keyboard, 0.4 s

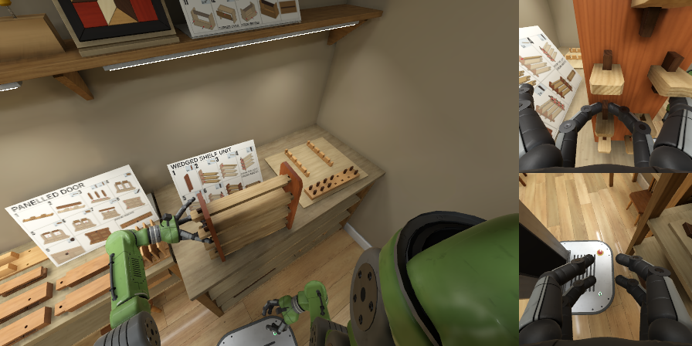R 44 1022 94, -67 71 -22, -31 0 95, 30, tips 18 -23 146, 18 23 146, -18 23 146, -18 -23 146. L -214 677 362, 85 27 45, 46 1 -89, 126, tips 20 96 134, 18 -101 130, -18 -10 146, -18 10 146. Base. Head -18 48. Camera 1666, 0 74 67, 100 0 0

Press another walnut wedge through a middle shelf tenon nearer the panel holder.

R> x1 L> d1 f11 thumb -2 6 -5 ring 0 2 2
